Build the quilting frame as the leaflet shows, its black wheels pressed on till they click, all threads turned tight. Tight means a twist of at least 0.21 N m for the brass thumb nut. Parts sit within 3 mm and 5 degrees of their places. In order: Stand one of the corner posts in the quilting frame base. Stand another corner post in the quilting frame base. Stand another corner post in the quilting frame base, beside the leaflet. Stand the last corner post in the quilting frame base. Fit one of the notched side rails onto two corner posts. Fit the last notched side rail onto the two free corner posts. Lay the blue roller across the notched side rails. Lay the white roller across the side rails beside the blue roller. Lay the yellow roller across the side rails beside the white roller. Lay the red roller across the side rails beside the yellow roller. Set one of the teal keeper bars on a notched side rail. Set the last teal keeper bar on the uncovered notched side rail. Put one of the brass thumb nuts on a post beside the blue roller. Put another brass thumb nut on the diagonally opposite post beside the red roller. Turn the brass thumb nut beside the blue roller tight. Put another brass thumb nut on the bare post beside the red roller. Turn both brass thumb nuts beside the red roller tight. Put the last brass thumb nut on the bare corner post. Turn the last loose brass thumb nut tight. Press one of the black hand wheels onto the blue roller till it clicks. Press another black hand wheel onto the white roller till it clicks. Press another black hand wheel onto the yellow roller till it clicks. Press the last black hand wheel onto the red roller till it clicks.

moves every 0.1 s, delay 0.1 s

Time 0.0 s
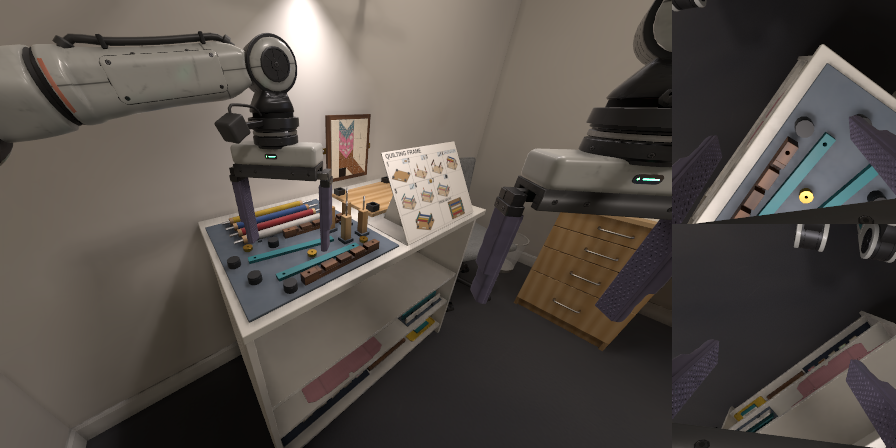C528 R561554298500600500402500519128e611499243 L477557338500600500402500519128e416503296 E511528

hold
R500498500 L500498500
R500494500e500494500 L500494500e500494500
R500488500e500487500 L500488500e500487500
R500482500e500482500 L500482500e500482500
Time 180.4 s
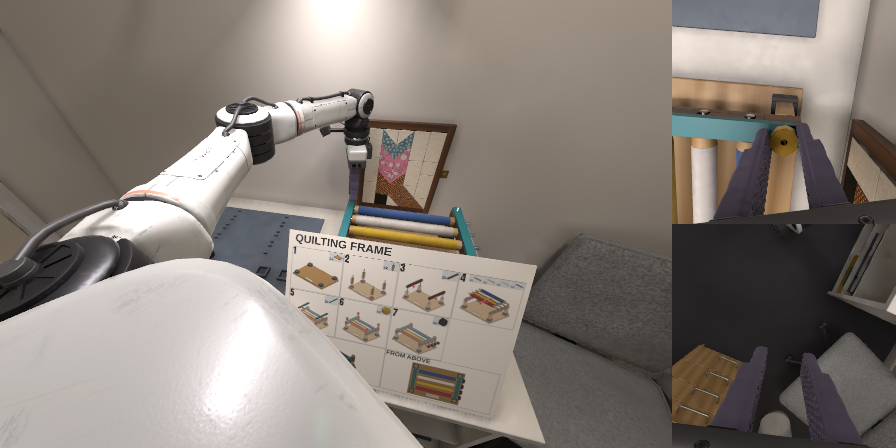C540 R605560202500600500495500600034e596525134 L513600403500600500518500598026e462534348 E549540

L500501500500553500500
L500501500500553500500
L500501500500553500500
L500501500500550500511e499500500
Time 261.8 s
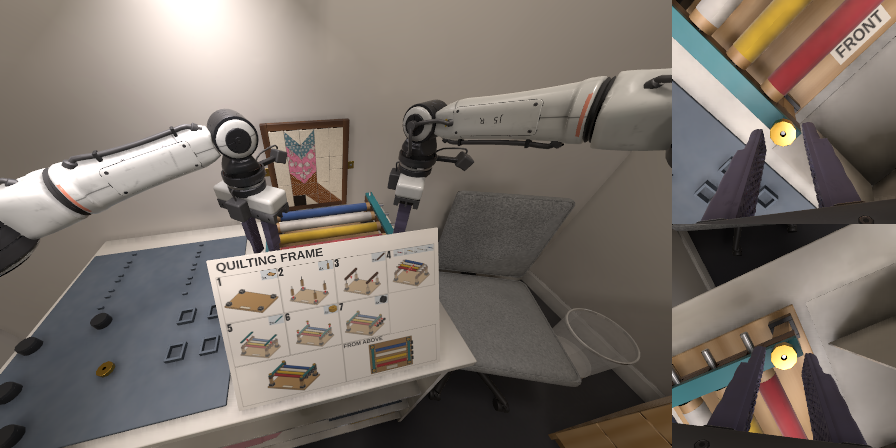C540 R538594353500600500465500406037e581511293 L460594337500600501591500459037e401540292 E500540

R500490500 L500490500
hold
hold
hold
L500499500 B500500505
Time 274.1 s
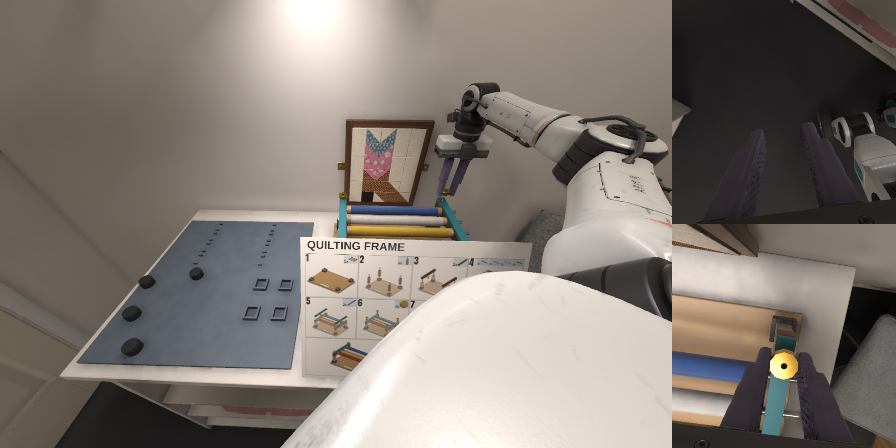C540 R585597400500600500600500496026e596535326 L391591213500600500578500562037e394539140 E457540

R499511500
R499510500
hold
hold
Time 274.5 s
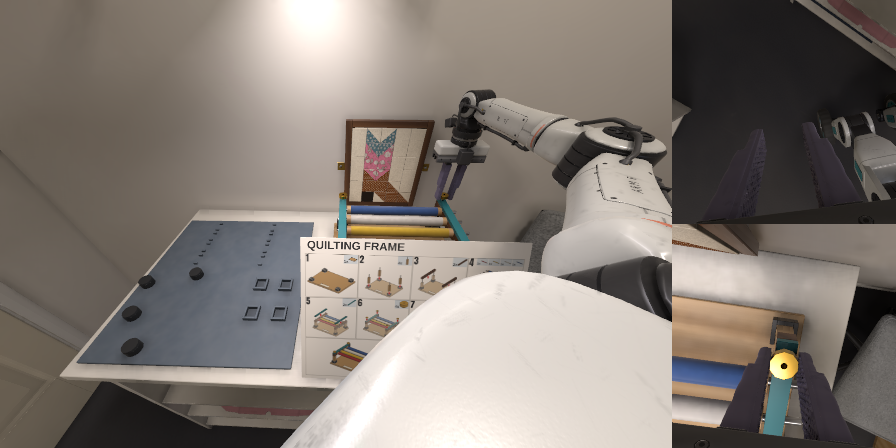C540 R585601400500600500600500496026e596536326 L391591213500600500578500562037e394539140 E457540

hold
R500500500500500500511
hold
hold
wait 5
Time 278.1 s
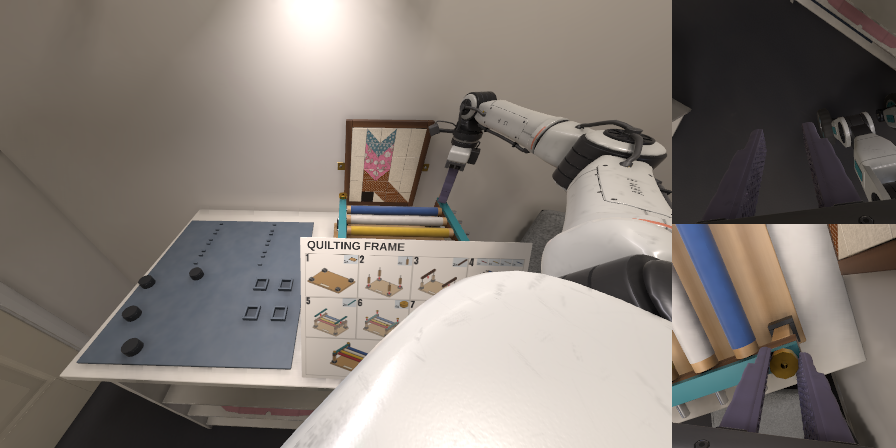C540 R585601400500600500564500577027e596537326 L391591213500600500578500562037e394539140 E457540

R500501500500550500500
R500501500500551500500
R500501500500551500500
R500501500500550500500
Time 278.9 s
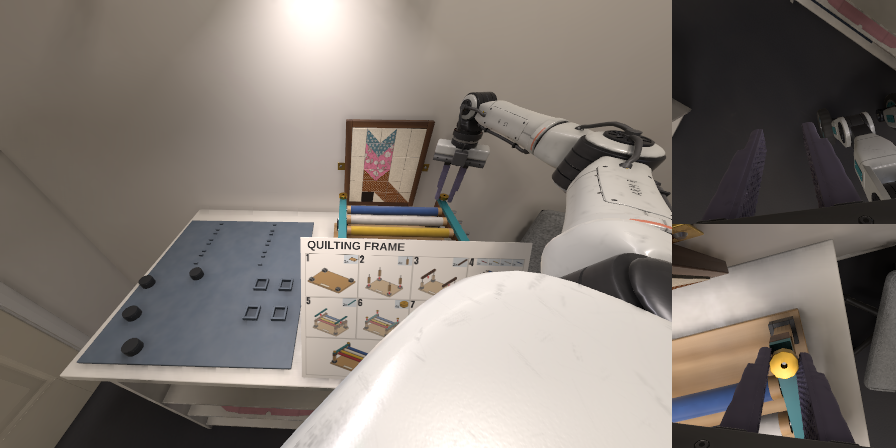C540 R585601400500600500581500442027e596537326 L391591213500600500578500562037e394539140 E457540

R501502500500550500500
R501501500500550500500
R501501500499550500500
R501502500499550500500
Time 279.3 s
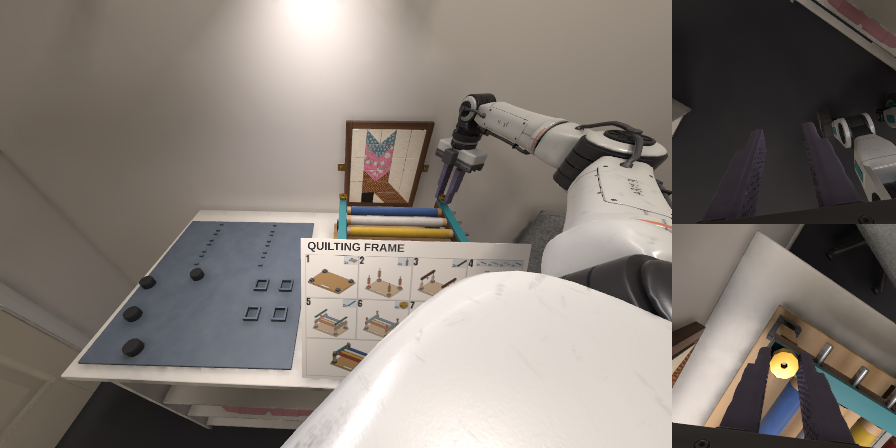C540 R585602400500600500519500402027e596537326 L391591213500600500578500562037e394540140 E457540

R501502500500551500500
R501501500500551500500
R501501500499550500500
R500502500499550500500
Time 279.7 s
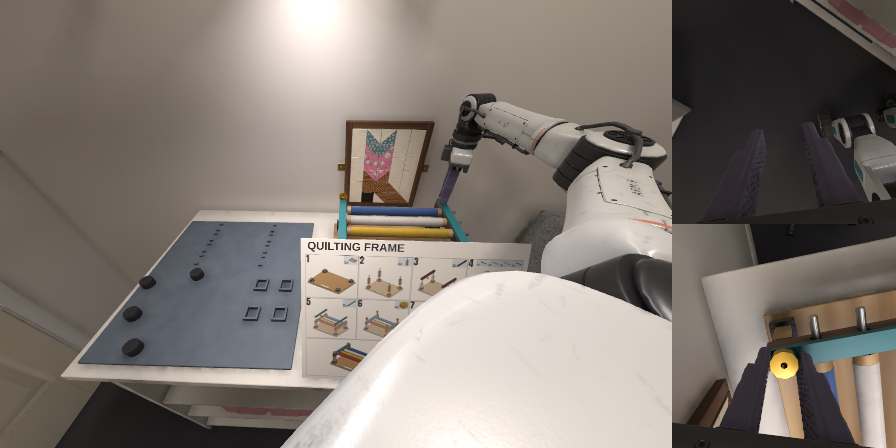C540 R585602400500600500446500416027e596537326 L391591213500600500578500562037e394539140 E457540

R500502500500547499510
R501501499500530500500
hold
hold
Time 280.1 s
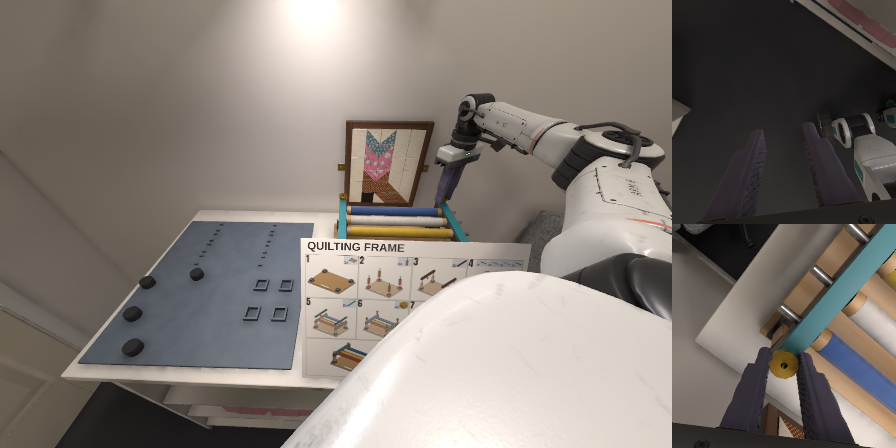C540 R585602400500600500410500456027e597537325 L391591213500600500578500562037e394539140 E457540

hold
hold
hold
R499500501
hold
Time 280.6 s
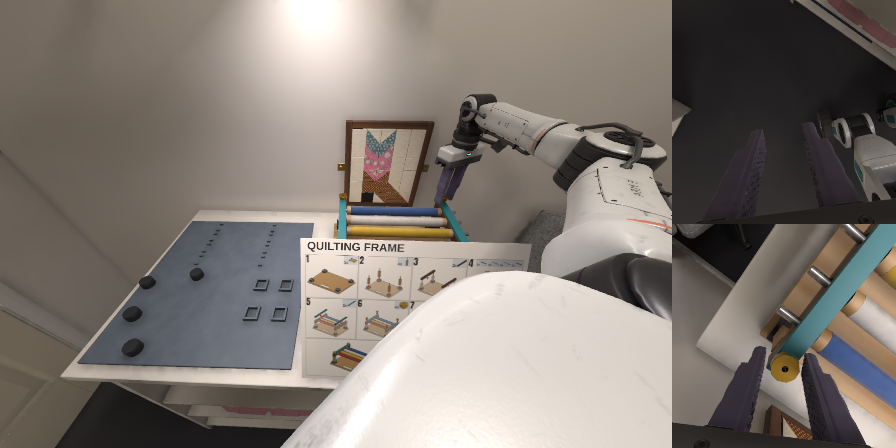C540 R586602400500600500410500456037e596537325 L391591213500600500578500562037e394539140 E457540

hold
hold
R500500500500477500500
R500500500500454499500
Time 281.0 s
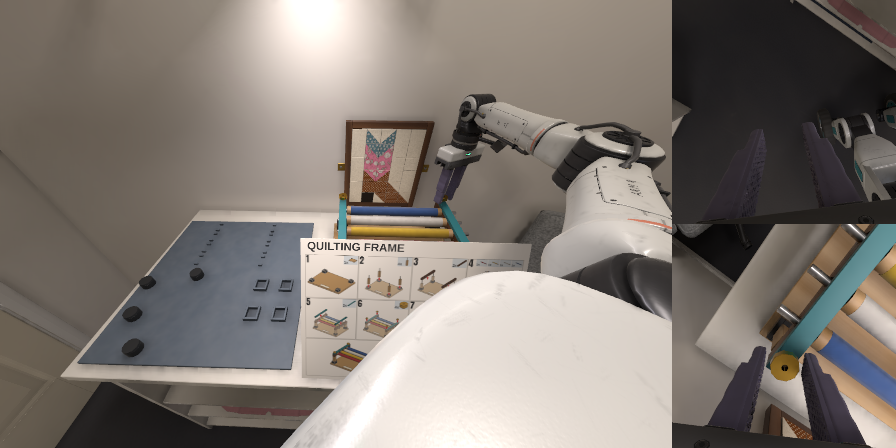C540 R585602400499600500417500444037e596537326 L391591213500600500578500562037e394539140 E457540

R500500500500446499500
R500500500500445500500
R500500500500445500500
R500500499500445500500
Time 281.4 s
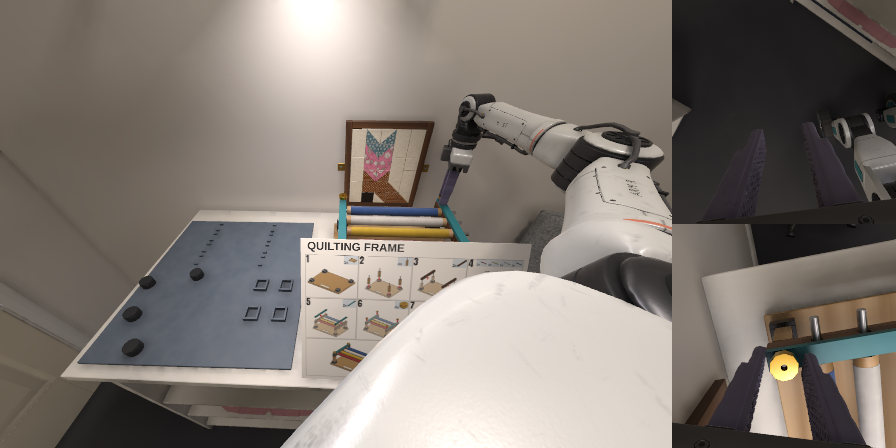C540 R585602400500600500484500401037e596538326 L391591213500600500578500562037e394539140 E457540

R500500500500445500500
R500500500500445500500
R500500500500445500500
R500500500500445500500
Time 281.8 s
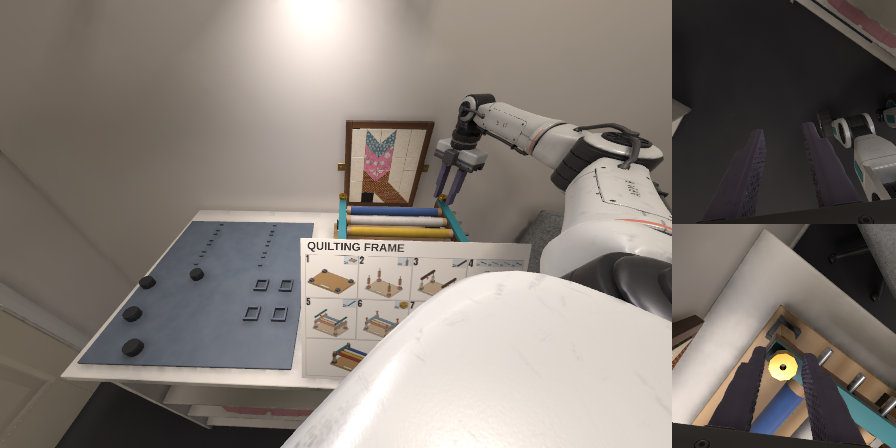C540 R585602400500600500562500422037e596538326 L391591213500600500578500562037e394539140 E457540

R501500500500445500500
R500500500500445500500
R500500500500445500500
R500500500500445500500
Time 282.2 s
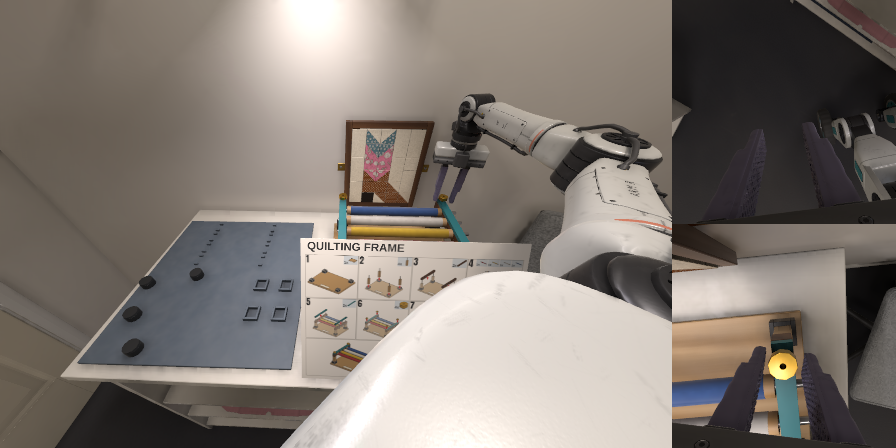C540 R585602400500600500600500492037e596538326 L391591213500600500578500562037e394539140 E457540

R500500500500445500500
R500500500500445500500
R500499500500445500500
R500500500500445500500
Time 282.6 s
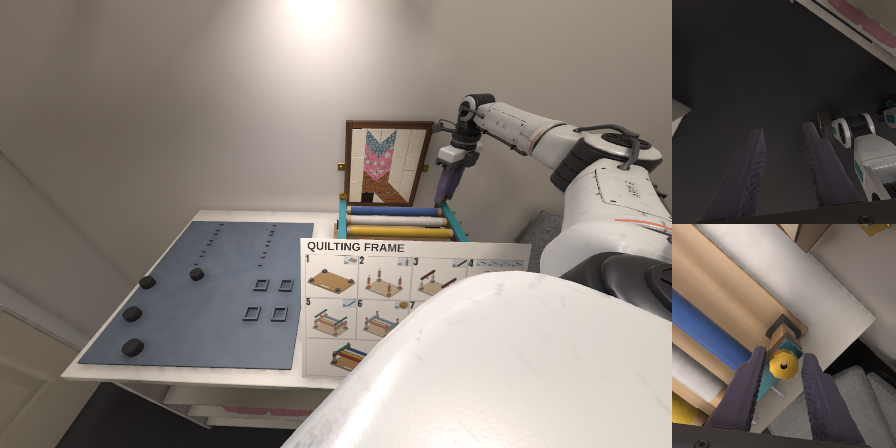C540 R585602400500600500573500568037e596538326 L391591213500600500578500562037e394539140 E457540

R500500500500445500500
R500500500500445500500e500496500 Le500501500
R500500500500445500500
R499499501500445501500
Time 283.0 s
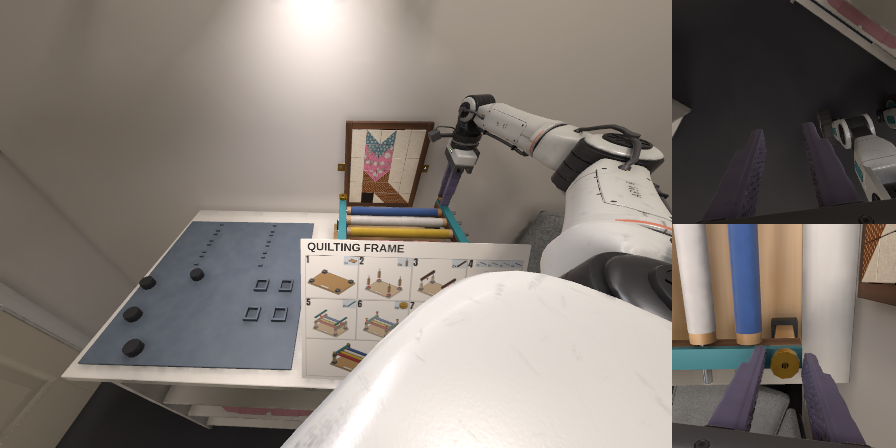C540 R585603400500600501499499600037e597538325 L391592213500600500578500562037e394540140 E457540

R500500500499444500500
R500500500500444500500
R500500500500445500500
R501500500500445500500
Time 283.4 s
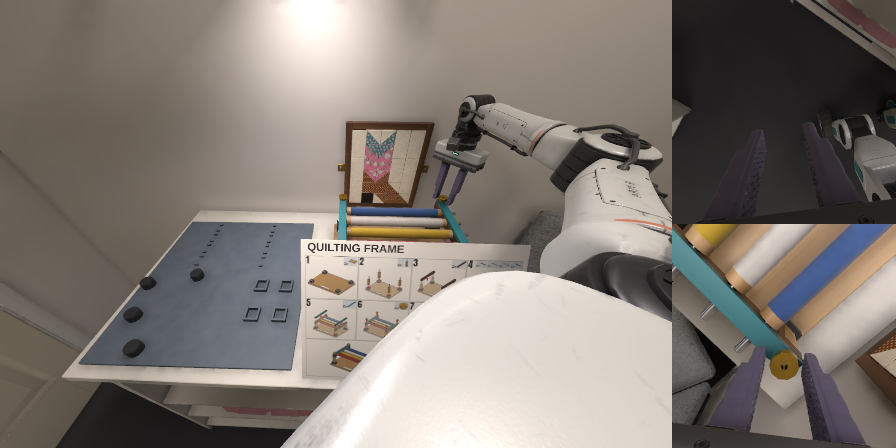C540 R585603400500600500426500567037e596538326 L391592213500600500578500562037e394540140 E457540

R500500500500445500500
R500500500500449500500
R500500500500468500500
hold
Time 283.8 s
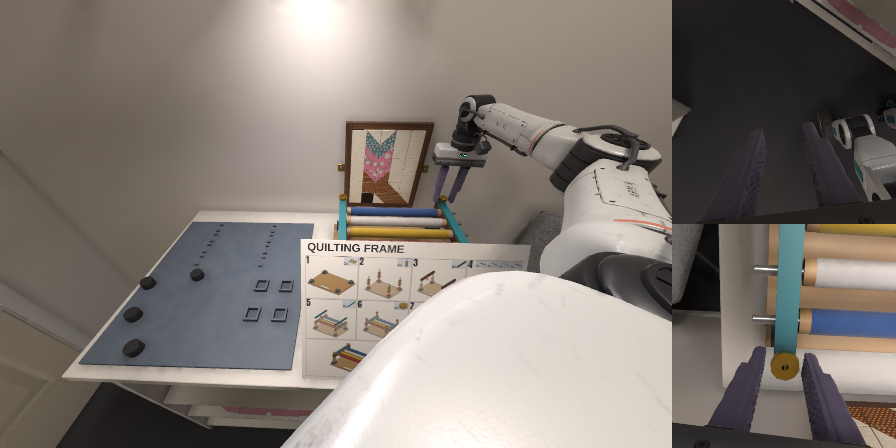C540 R585603400500600500400500505037e596538326 L391592213500600500578500562037e394540140 E457540

hold
R500500500500500499463
hold
hold
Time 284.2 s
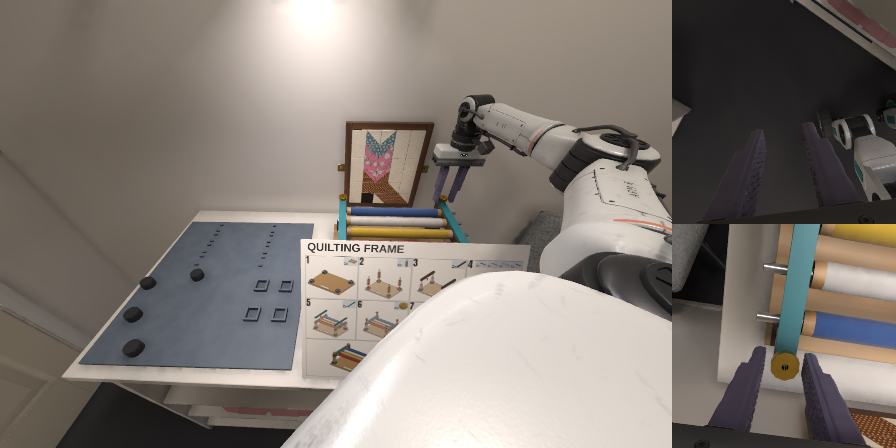C540 R585603400500600500400500503028e596538326 L391592213500600500578500562037e394540140 E457540

hold
hold
hold
R500500500500523501500
R500501500500546501500
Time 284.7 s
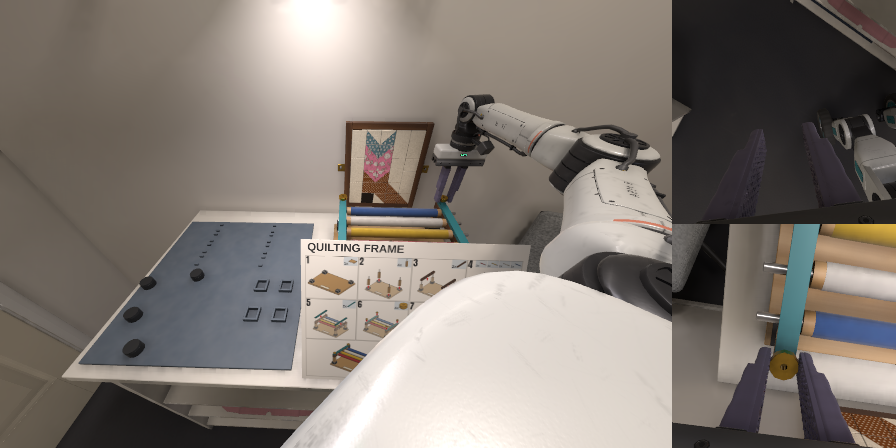C540 R585603400500600500401500516027e596538326 L391592213500600500578500562037e394540140 E457540

R500501500500555500500
R500501500500555500500
R500501500501555500500
R500502500501555500500
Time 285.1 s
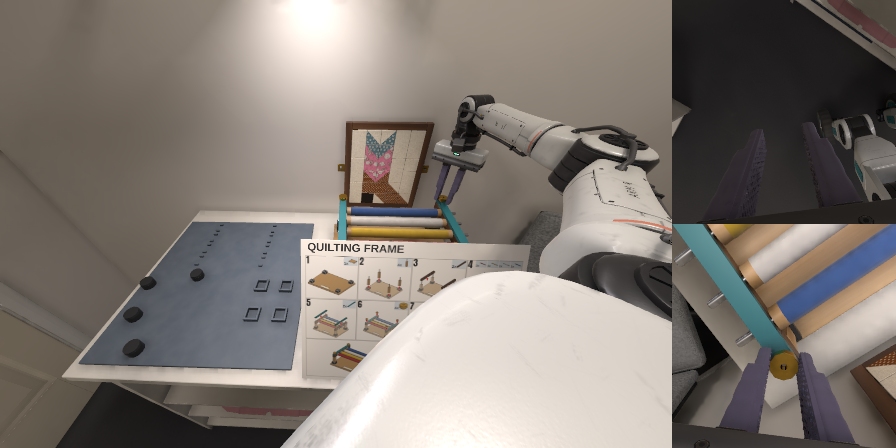C540 R585603400500600500445500583027e596539326 L391592213500600500578500562037e394540140 E457540

R501502500500555500500
R501502500500555500500
R500502500500556500500
R501502500500556500500
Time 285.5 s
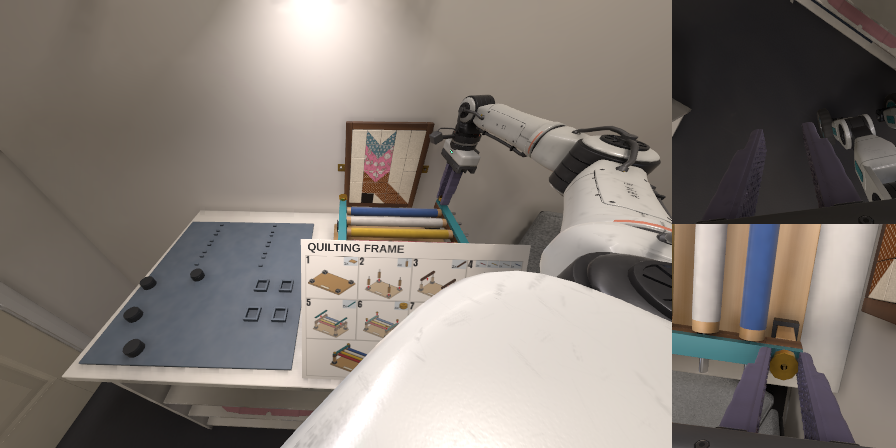C540 R585603400500600500524500597027e596539326 L391592213500600500578500562037e394540140 E457540

R501502500500555500500
R501502500500555500500
R501502500500555499500
R501502500500555499500
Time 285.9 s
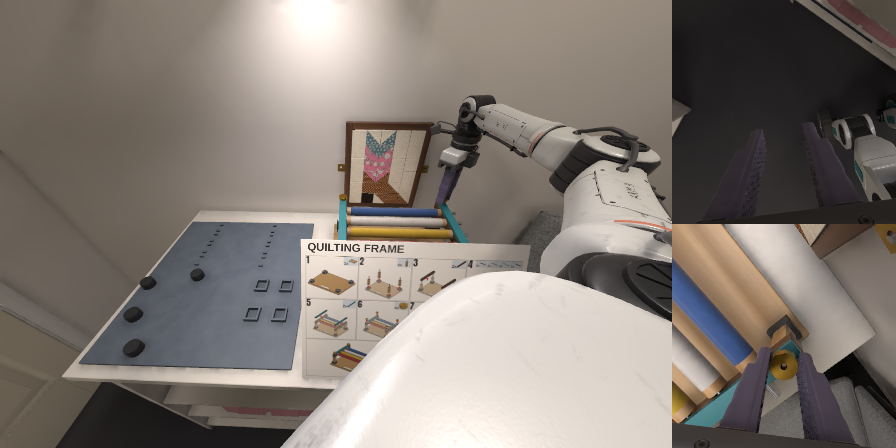C540 R585603400499600500588500548027e596539326 L391592213500600500578500562037e394540140 E457540

R501502500500555499500
R501502500500556500500
R501502500500556500500
R501502500499555499500
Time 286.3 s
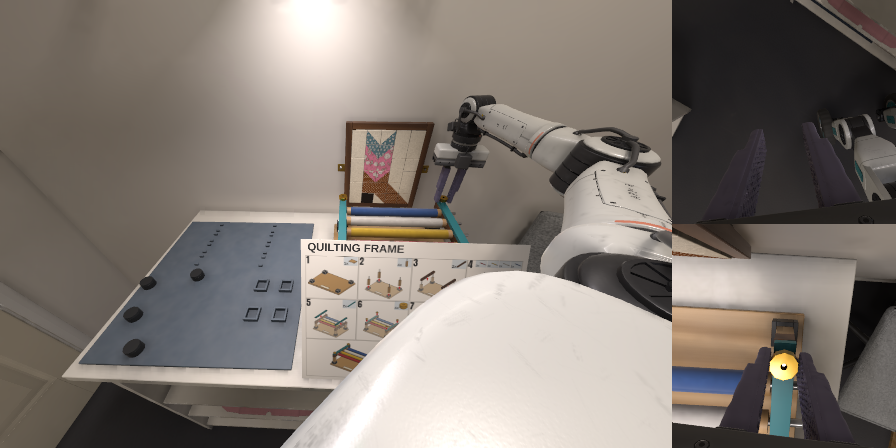C540 R585603400499600500594501467027e597539326 L391592213500600500578500562037e394540140 E457540

R501502500499555499500
R501502500500555499500
R501502499500555500500
R501502499499555500500
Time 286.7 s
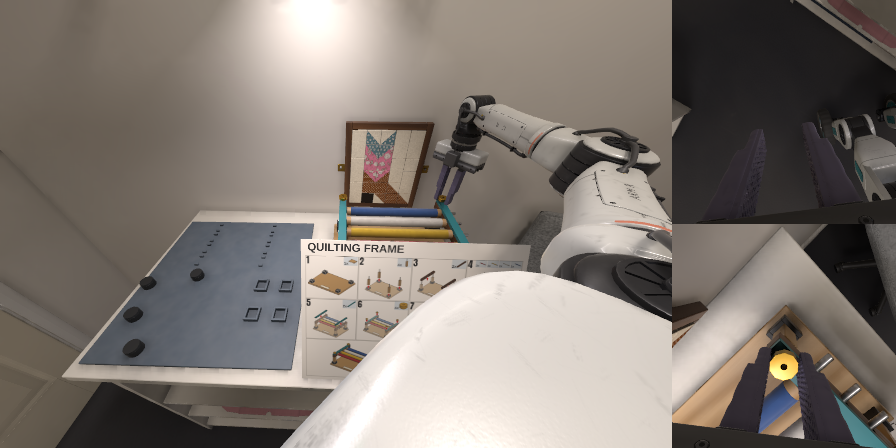C540 R585603400499600501540501408027e597539325 L391592213500600500578500562037e394540140 E457540

R500502500499555500500
R500502500499555500500e499498501
R500502500499555500500
R500502500499556500500
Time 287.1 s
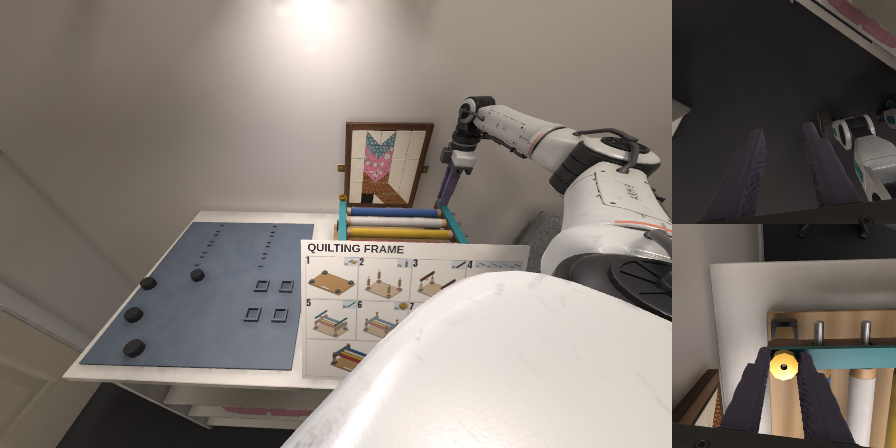C540 R585604400500600501460500409027e596540326 L391593213500600500578500562037e394541140 E457540

R500502500499556500500
R500502500499551500510
R500502499500532500500
R500501499500512500500
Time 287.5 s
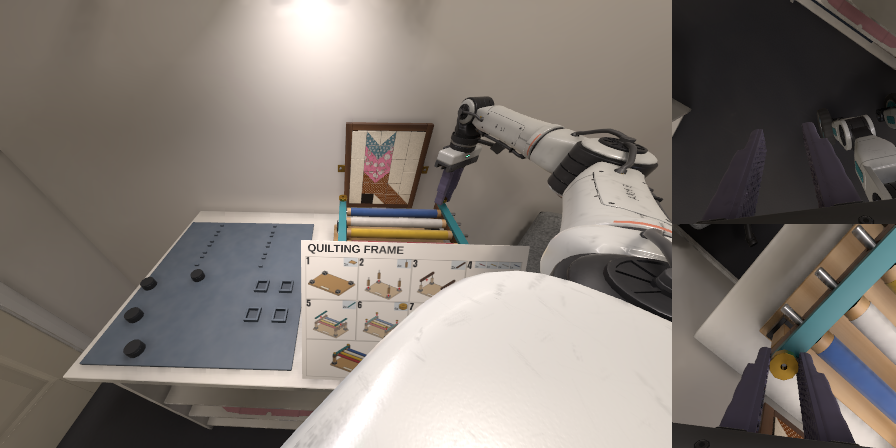C540 R585604400500600501411501455028e597540326 L391593213500600500578500562037e394540140 E457540

hold
R500500501
hold
hold
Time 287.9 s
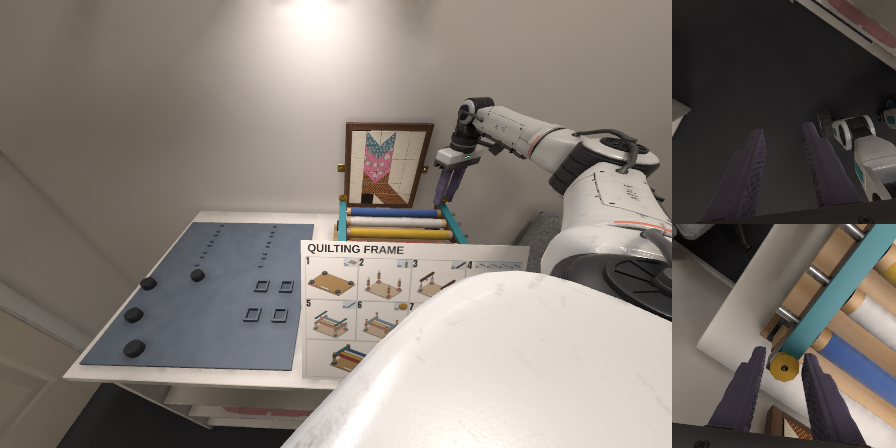C540 R585604400500600500410500457037e596540326 L391593213500600500578500562037e394540140 E457540

hold
R500500500500478500500
R500500500500457500500
R500500500500449500500
R500500500500448500500
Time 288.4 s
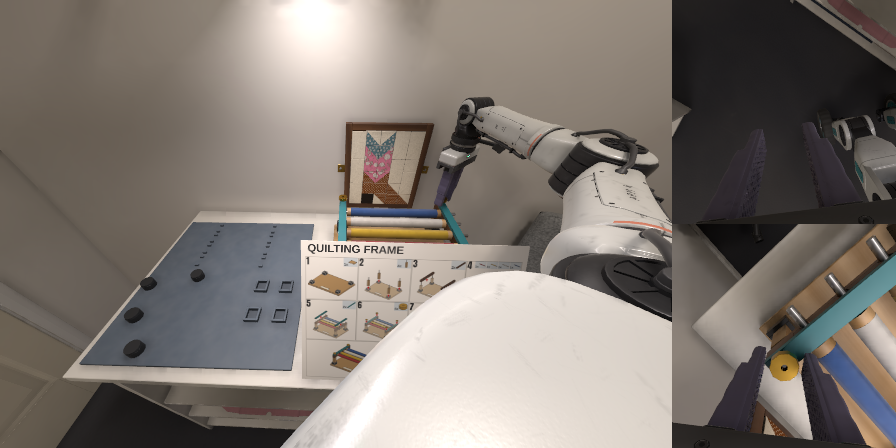C540 R585604400500600500434500425037e596540326 L391593213500600500578500562037e394540140 E457540

R500500500500448500500
R500500500500449500500
R500500500500449500500
R500500500500448500500
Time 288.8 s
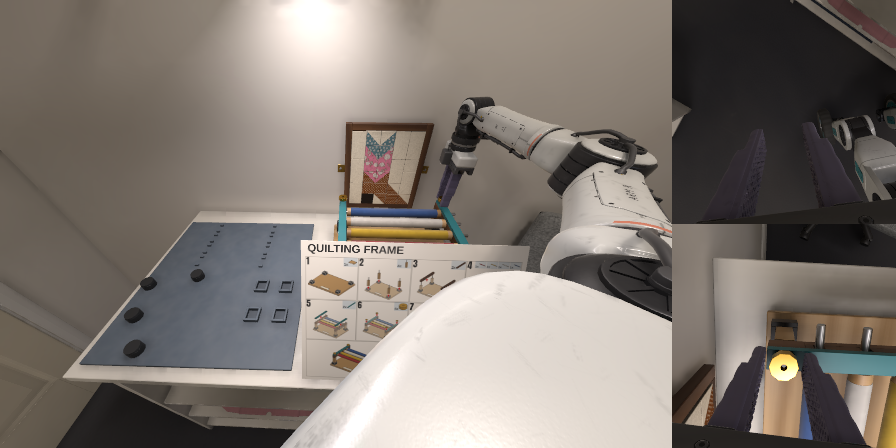C540 R585604400500600500506500400037e596540326 L391593213500600500578500562037e394540140 E457540

R500500500500448500500
R500500500500449500500
R500500500501449500500
R501500500501448500500
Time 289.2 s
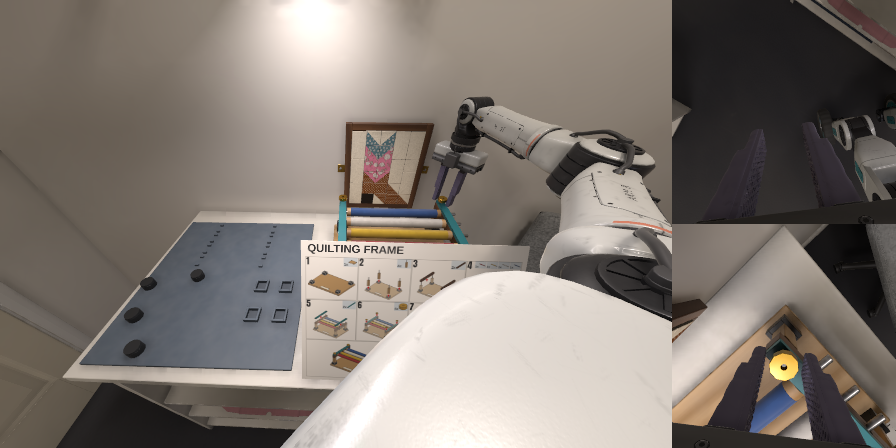C540 R585604400500600500574500433037e596540326 L391593213500600500578500562037e394540140 E457540

R501500500500448500500
R500500500500449500500
R499500500500449500500
R500500500500448500500
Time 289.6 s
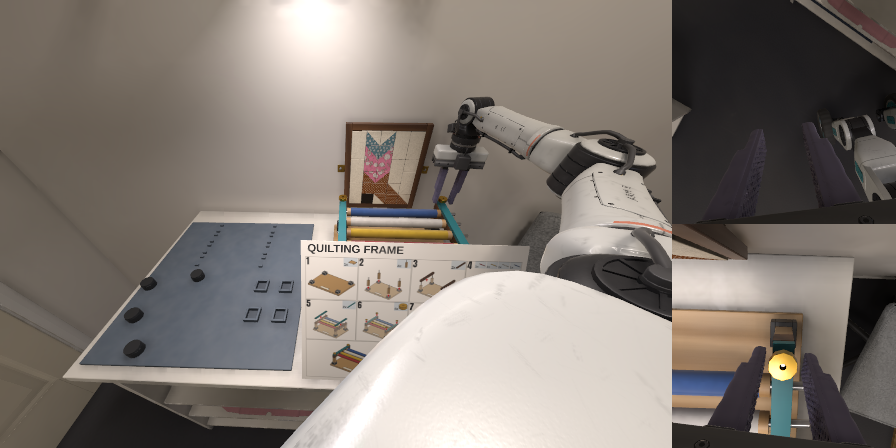C540 R585604400500600500600500504037e596540326 L391593213500600500578500562037e394540140 E457540

R500500500500448500500
R500500500500449500500
R500500500500449500500
R500500500500448500500
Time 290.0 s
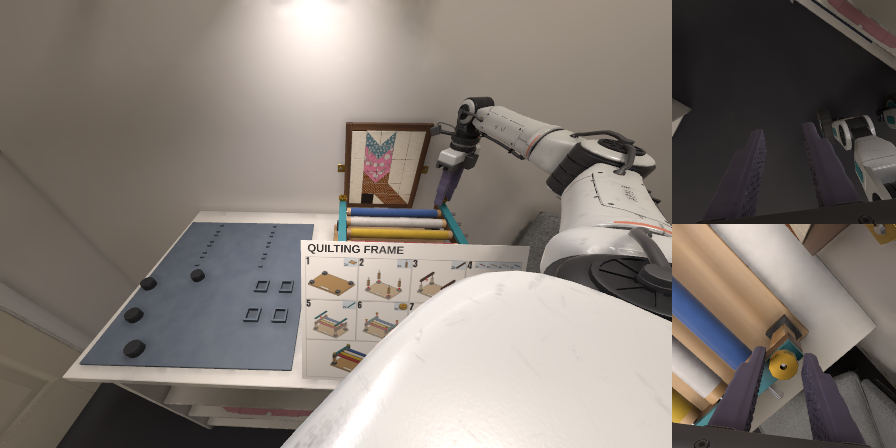C540 R585604400500600500569500573037e596540326 L391593213500600500578500562037e394540140 E457540

R500500500500448500500
R500500499500449500500
R500499500500449500500
R500499500500448500500
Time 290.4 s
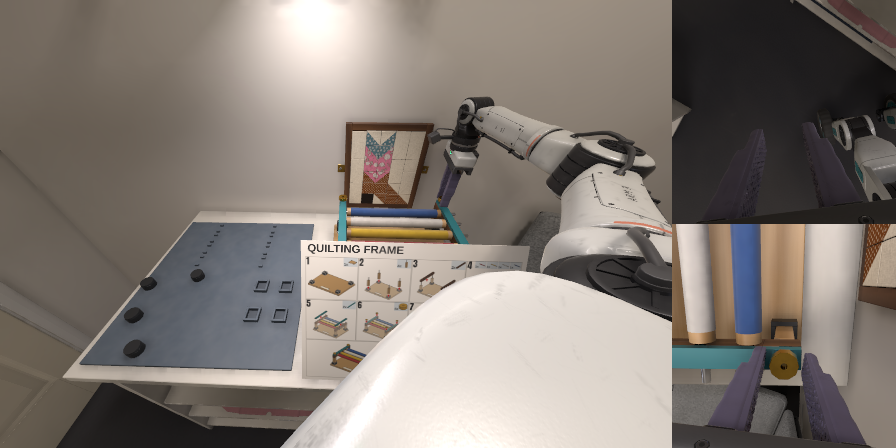C540 R585604400500600500498500600037e596540326 L391593213500600500578500562037e394540140 E457540

R500500500500448500500
R500500500500449500500
R500500500500449500500
R500500500500448500500
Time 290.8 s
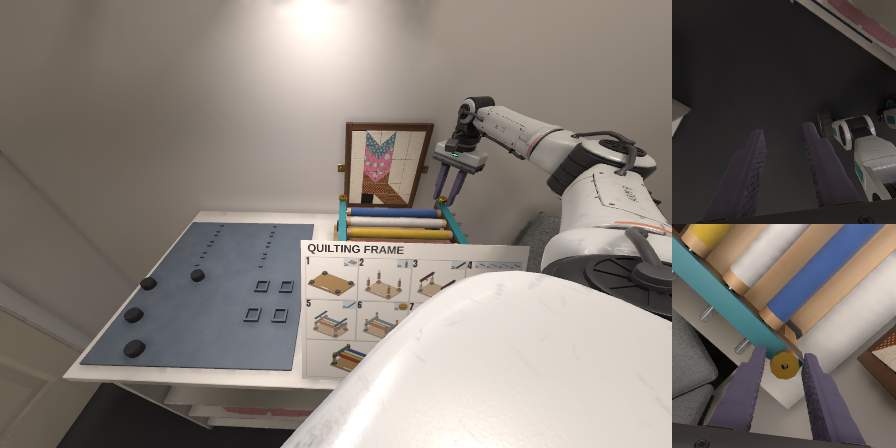C540 R585603400500600500429500570037e596540326 L391593213500600500578500562037e394540140 E457540

R500500500500448500500
R500500500500452500500
R500500500500470500500
hold
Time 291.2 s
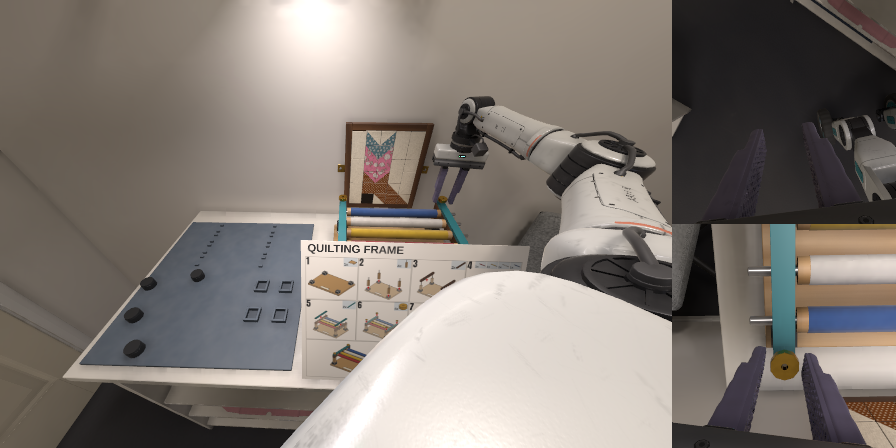C540 R585603400500600500400500506037e596541326 L391593213500600500578500562037e394540140 E457540

hold
R500500500500500500463
hold
hold
hold
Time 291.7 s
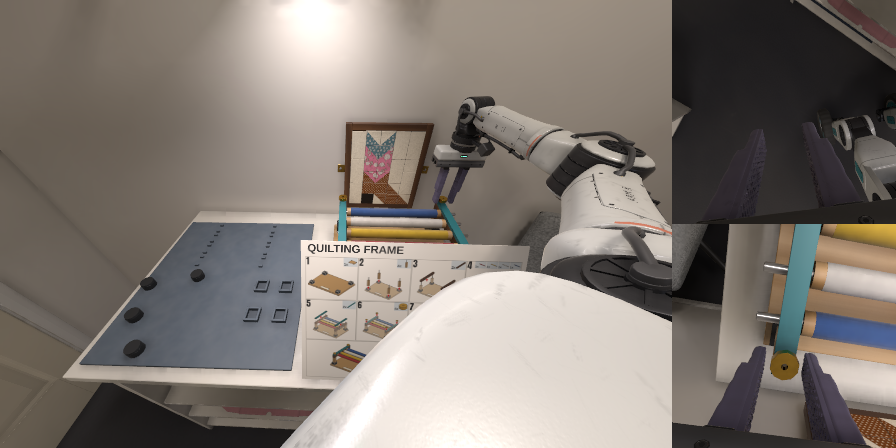C540 R585603400500600500400500502028e596541326 L391593213500600500578500562037e394540140 E457540

hold
hold
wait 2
R500500500500523499500
R500500500500546499500
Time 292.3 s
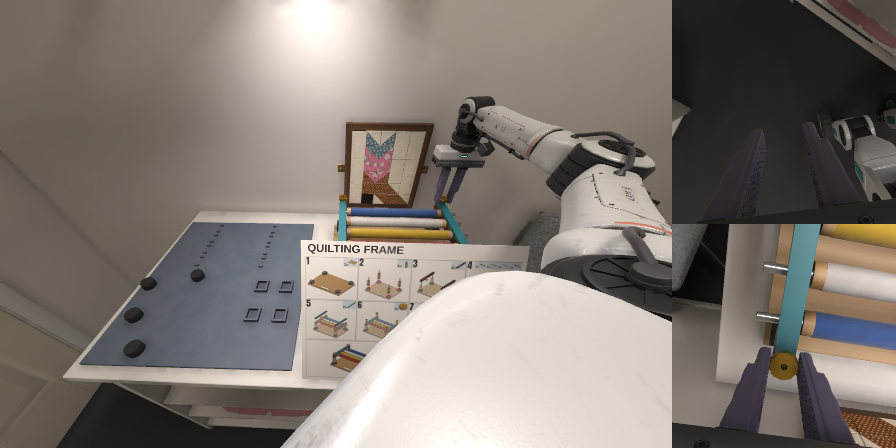C540 R585603400500600500401500516027e596541326 L391593213500600500578500562037e394540140 E457540

R501500500500554500500
R501500500500555500500
R501500500500556500500
R501500500500556500500
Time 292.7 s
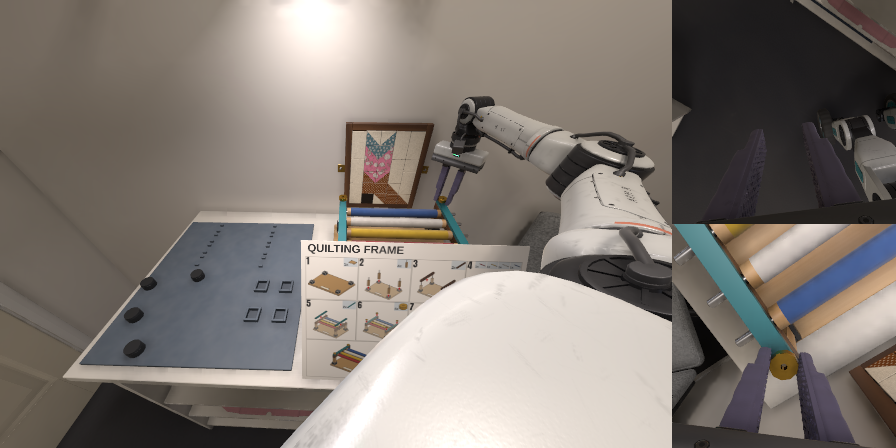C540 R585603400500600500444500583027e596541326 L391593213500600500578500562037e394540140 E457540

R501500500500555500500
R501500500500555500500
R501500500500555499500
R500500500500555499500
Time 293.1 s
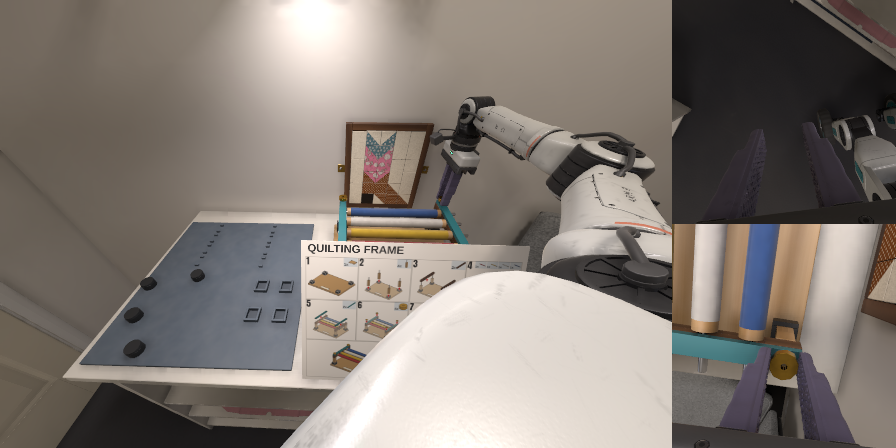C540 R585603400500600500523500597027e596541326 L391593213500600500578500562037e394540140 E457540

R500500500500555500500
R500500500500556500500
R500501500500556500500
R500501500500555500500
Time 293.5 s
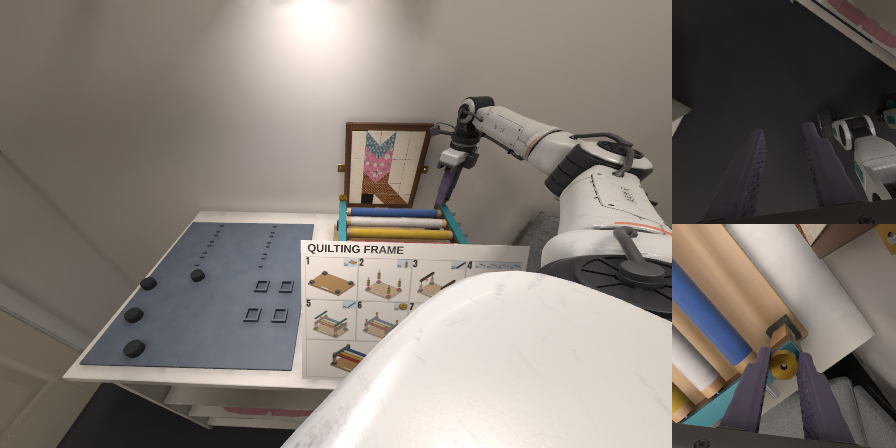C540 R585604400500600500588500548027e596541326 L391593213500600500578500562037e394540140 E457540

R500500500500555500500
R500500500500555500500
R500500500500555500500
R500500500500555500500
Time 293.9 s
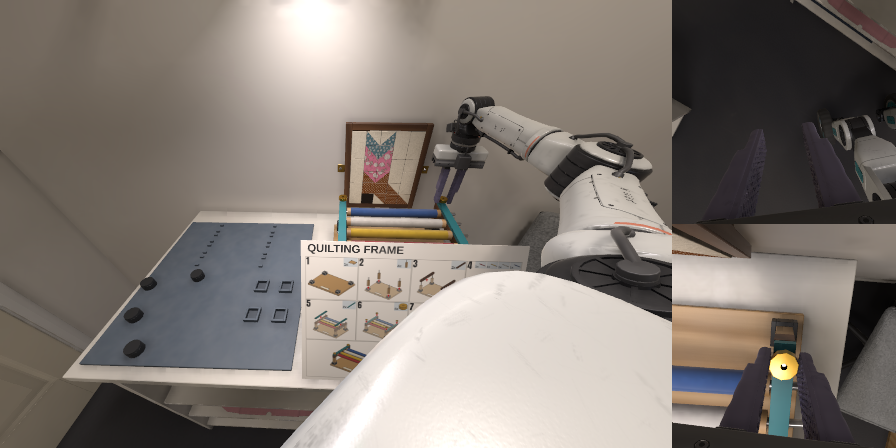C540 R585604400500600500595500468027e596541326 L391593213500600500578500562037e394540140 E457540

R500500500500555500500
R500500500500556500500
R500500500500556499500
R500500500500555499500
